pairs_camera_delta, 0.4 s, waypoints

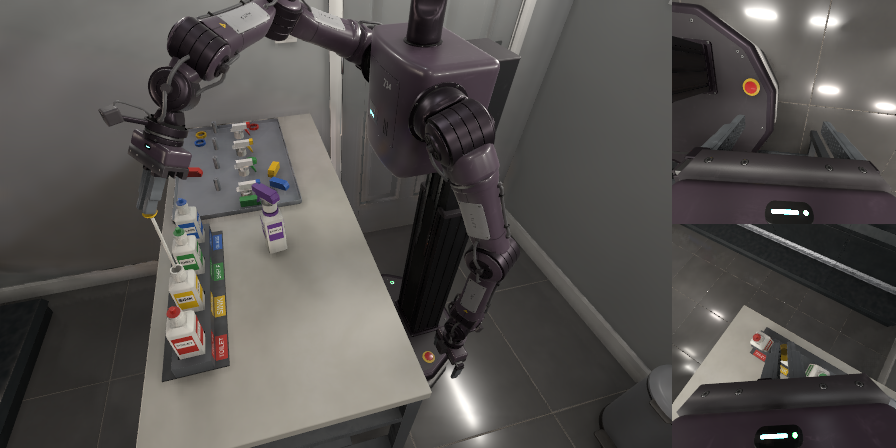R -338 -34 660, -36 90 26, -77 -44 47, 9. L 368 450 1237, 1 72 70, 27 67 -69, 110. Base. Camera 1625, 0 -72 -69

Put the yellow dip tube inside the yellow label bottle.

R: position x=-1 y=+70 z=+70 rotation rx=+0.4 ry=+0.1 rz=-0.6 grip=-9 | L: position x=+0 y=+0 z=+0 rotation rx=-0.1 ry=+0.0 rz=+0.0 | base forward=+0 left=+0 turn_left=+0.0
